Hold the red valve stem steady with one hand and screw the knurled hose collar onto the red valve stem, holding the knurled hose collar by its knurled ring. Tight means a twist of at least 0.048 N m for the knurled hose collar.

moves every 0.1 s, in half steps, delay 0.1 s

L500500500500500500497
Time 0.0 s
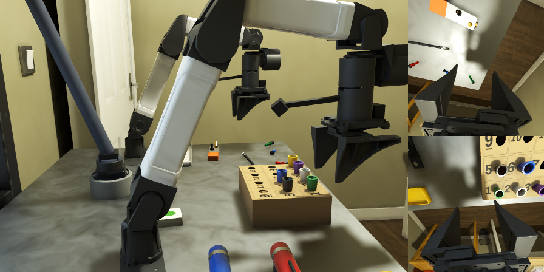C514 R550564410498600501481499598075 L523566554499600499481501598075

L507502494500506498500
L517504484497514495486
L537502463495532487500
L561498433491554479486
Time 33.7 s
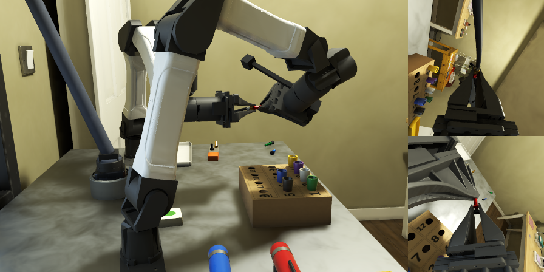C514 R530543474476547585539425553013 L527544479598497519492403523022

L494504501508500498500
L498502498498500502500
L503496495479506515500
L505484497458514532500
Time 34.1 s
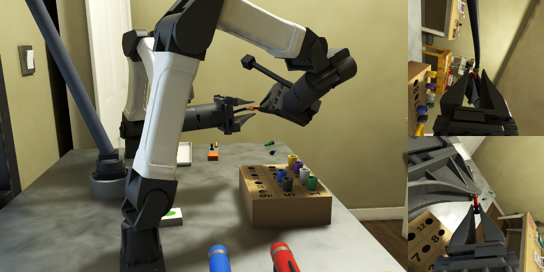C514 R530543474476547585539425553013 L527545479598497519493402519027

L502468500440518544500
L500474508435514556500
L500484508430514563500
L495490507427516570500
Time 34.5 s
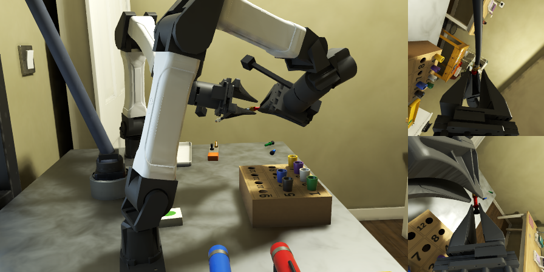C514 R530544474476548584539425553013 L528544478594534502528419551027

L493492504424520574500
L490490500421520577500
L489496498421520579500
L489500498422520581500
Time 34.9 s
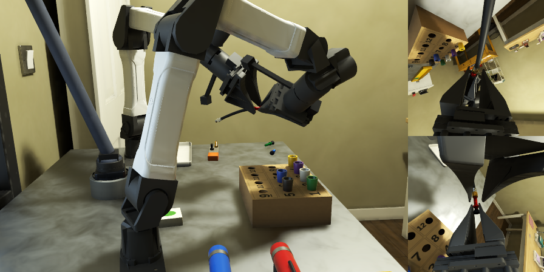C514 R530544474476548585539425553013 L528545478564567463566476572027

L493502497426520580500
L492500502430518579500
L493496504433516575500
L497492505437514567500
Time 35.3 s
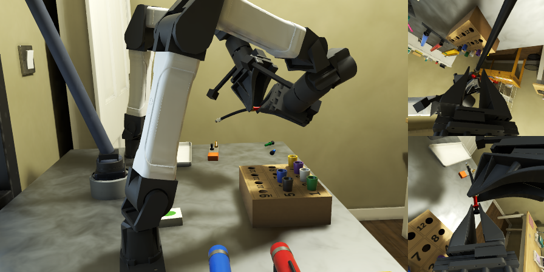C514 R530544474476548585539425553013 L527545477520561424569547556027

L501490504444512560500
L505490503450510552500
L505494503469506534500
hold
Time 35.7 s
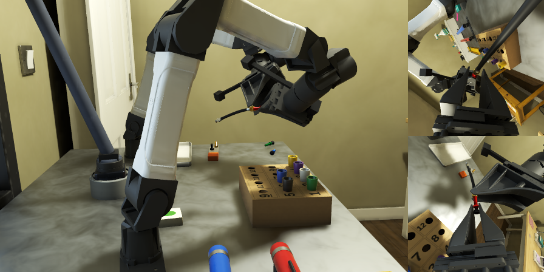C514 R530544474476548585539425553013 L526544477495533406547584526027

hold
hold
L504498501498500502482
hold
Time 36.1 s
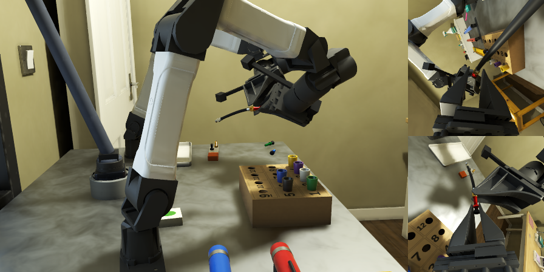C514 R530544474476548585539425553013 L526544477493531405546586524016

hold
L504498501497500503496
hold
hold
